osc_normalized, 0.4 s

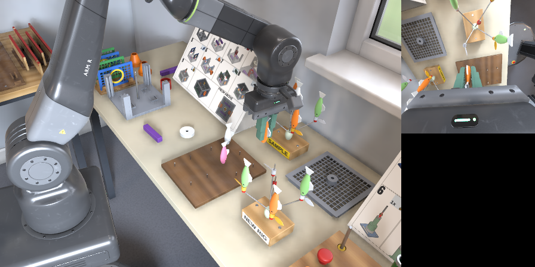R 562 -42 986, -1 0 -100, -99 -12 1, 13. Base. Camera 168 -626 1548, 28 72 -64, 93 -36 1

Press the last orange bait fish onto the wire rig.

[0.070, -0.266, -0.081, 0.007, -0.010, 0.193, 1.00, 0.000, 0.000, 0.000]
